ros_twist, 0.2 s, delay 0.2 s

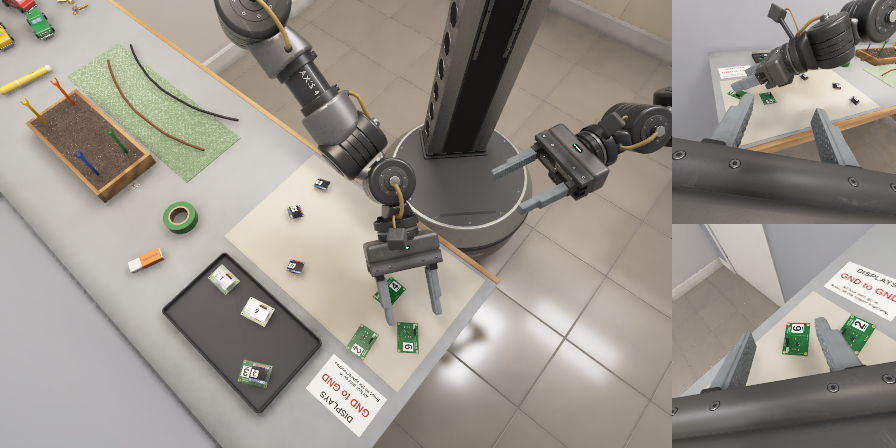R 667 -324 881, 83 14 -54, 16 -99 0, 65. L 508 -158 969, 34 -92 -21, -94 -32 -12, 63. Camera 845 -427 1556, -45 -1 -89, 5 100 -4

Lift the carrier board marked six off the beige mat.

right_twist: {linear: {x: 0.033, y: -0.005, z: -0.047}, angular: {x: 0.02, y: -0.03, z: -0.40}}
right_gripper: {position: 0.050}
left_twist: {linear: {x: 0.000, y: 0.000, z: 0.000}, angular: {x: 0.00, y: 0.00, z: 0.00}}
left_gripper: {position: 0.063}
